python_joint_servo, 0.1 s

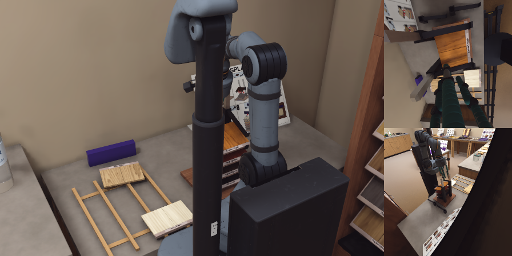R joints 59 -49 1 108 -15 66 31, 484 -177 278, 25 0 -97, -83 -51 -22, 44. Torso joints 703. Base. Camera -566 495 1037, 73 -43 -53, -51 -86 0
arm.servo_j([1.023, -0.862, 0.016, 1.888, -0.265, 1.157, 0.537])
arm.gripper.move(0.044)
torso.move(0.703)
base.move(0.000, 0.000, 0.000)

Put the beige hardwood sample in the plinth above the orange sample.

arm.servo_j([1.015, -0.878, 0.005, 1.879, -0.282, 1.184, 0.485])
